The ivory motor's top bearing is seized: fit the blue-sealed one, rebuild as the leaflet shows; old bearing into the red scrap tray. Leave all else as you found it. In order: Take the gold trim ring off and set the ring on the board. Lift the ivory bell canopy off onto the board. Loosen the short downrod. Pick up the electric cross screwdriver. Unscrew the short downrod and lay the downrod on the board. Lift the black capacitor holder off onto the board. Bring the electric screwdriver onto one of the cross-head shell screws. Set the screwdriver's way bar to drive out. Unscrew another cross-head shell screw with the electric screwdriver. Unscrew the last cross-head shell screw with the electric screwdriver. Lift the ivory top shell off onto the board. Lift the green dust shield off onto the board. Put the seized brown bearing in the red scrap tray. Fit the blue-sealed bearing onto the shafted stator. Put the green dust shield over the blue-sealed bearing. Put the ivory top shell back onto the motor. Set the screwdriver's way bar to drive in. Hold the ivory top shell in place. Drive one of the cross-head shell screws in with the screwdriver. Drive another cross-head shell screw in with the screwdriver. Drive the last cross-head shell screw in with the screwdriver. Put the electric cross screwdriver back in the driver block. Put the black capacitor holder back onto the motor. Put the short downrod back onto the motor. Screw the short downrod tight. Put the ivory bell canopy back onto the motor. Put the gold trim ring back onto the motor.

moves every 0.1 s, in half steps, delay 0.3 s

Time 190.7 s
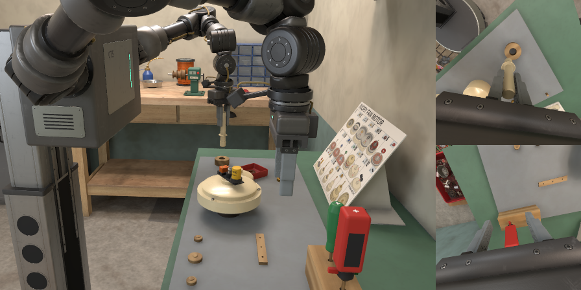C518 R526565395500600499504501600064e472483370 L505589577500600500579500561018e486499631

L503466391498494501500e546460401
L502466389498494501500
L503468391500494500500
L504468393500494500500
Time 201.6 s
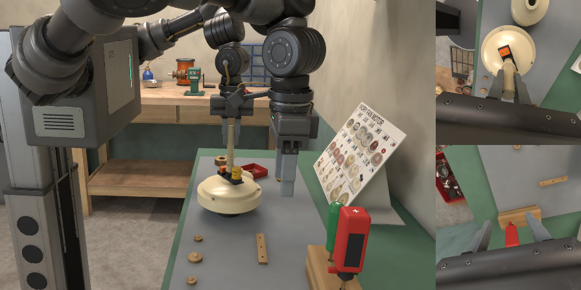C518 R527565394500600500504500600064e472483369 L508579490500600500599500488018e511486548

L498500501500618500500
L498500501502618499500
L498500501500620500500e487480491
L501500502500618500500
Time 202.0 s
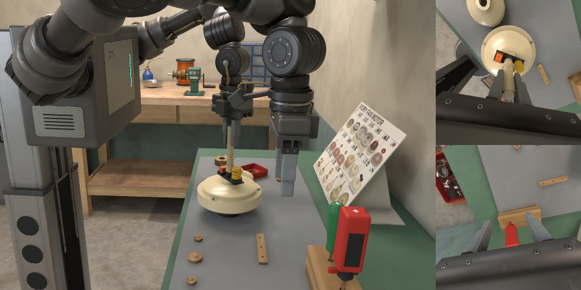C518 R527565395500600500504500600064e472483370 L508579490500600500558500419018e509482547

L499500503500618500500
L498500501502618499500
L498500501502618499500e484480486
L500500500502618499500
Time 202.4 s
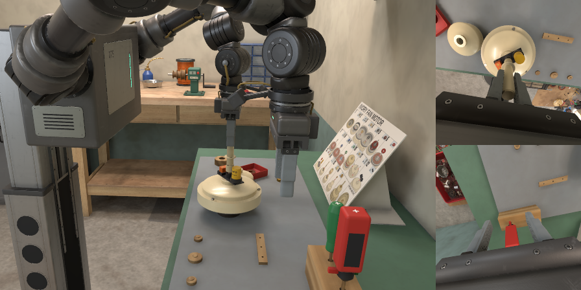C518 R527565394500600500504500600064e472483369 L508579490500600499479499402018e506478545

L501500502500618500500
L501500502500620500500e485482488
L501500502500618500500
L498500501502618499500
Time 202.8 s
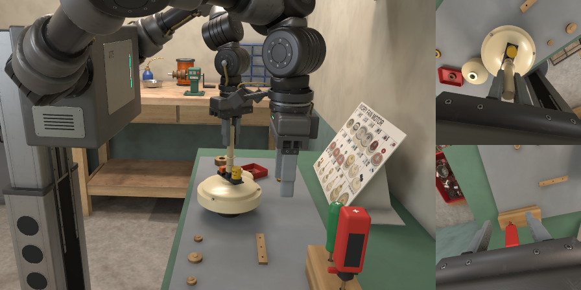C518 R527565394500600500504500600064e472483369 L508579490500600500408500460018e503474543

L498500501502618499500e483482484
L501500502502618499500
L501500502500618500500
L501500502500618500500e493494495
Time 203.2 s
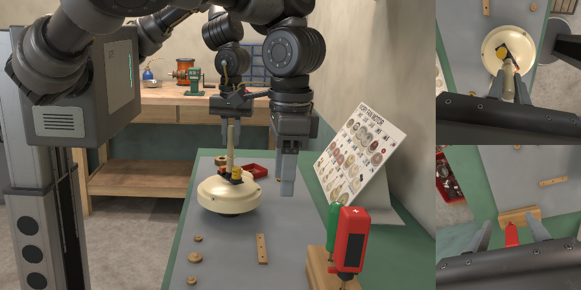C518 R527565395500600500504500600064e472483369 L508579490500600500405501531018e501471541

L501500502502616499500
L500500500502592499500
L500500500502548499500
hold
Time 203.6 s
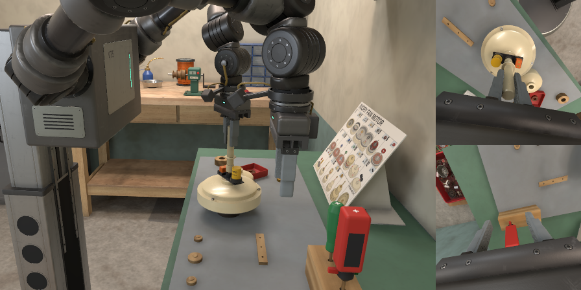C518 R527565394500600500504500600064e472483369 L508579490500600499460501591018e498468539

L501500502
L501500502500500500500
hold
hold
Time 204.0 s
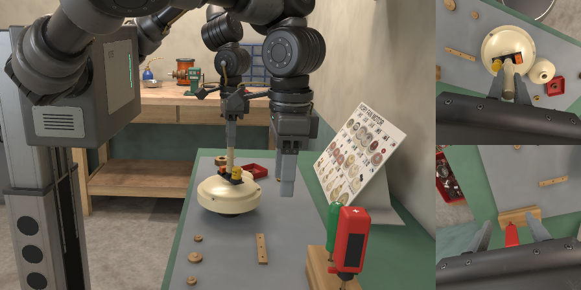C518 R527565394500600500504500600064e472483369 L508579490500600500490500600018e497467538

L501500502500500500511
hold
hold
hold
hold
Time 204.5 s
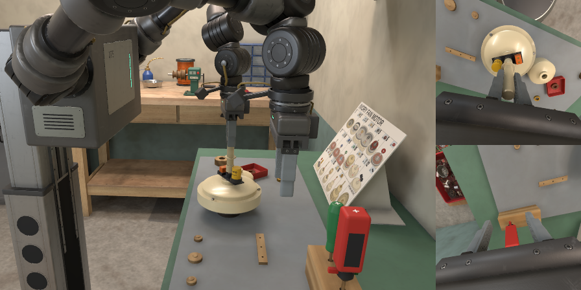C518 R527565394500600500504500600064e472483369 L508579490500600500490500600018e497468538

hold
L497500499500474500500
L498500501500430500500
L500500500500396500500
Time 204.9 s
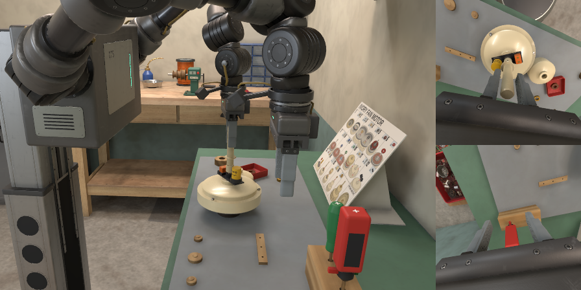C518 R527565395500600500504500600064e472483369 L508579490500600500490500600029e497468538

L501500502500384500500
L500500500500382500500
L498500501500380500500
L500500500500382500500
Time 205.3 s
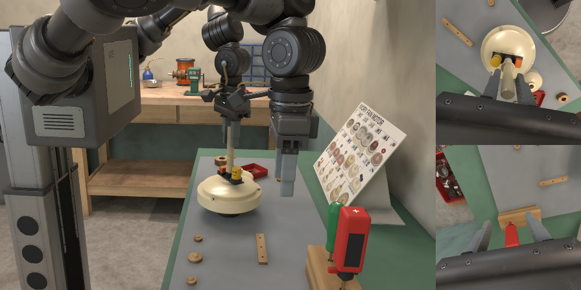C518 R527565395500600500504500600064e472483369 L508579490500600500442500582029e499469540

L500500500500384500500e511514508
L500500500500384500500
L498500501500382500500
L500500500500380500500
